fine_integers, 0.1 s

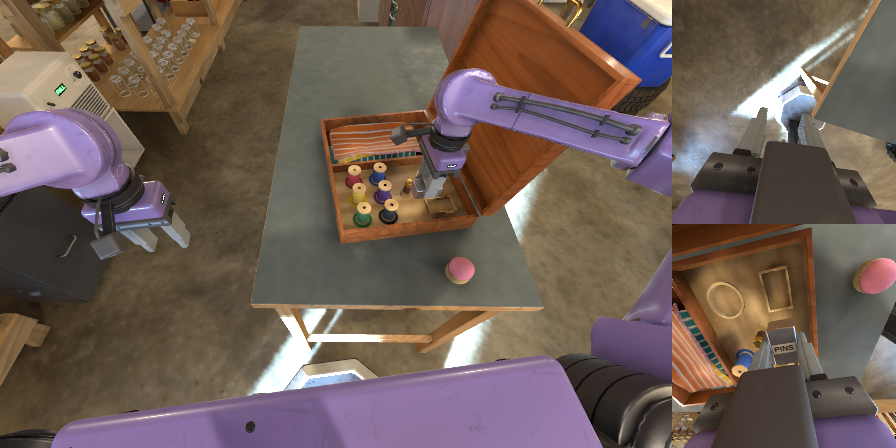R 493 -257 116, 1 0 -100, -100 -1 -1, 35. L 389 255 162, 0 0 -100, 2 -100 0, 46. Base. Camera 119 -9 583, 53 -6 -84, -12 -99 0
49336,-25679,11560,-22320,22023,-29,3519,38940,25495,16224,31399,330,-7,4595,0,0,0

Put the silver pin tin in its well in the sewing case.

49377,-25938,11510,-22341,22018,-42,3039,38946,25509,16216,31401,328,-7,4595,21,0,-1
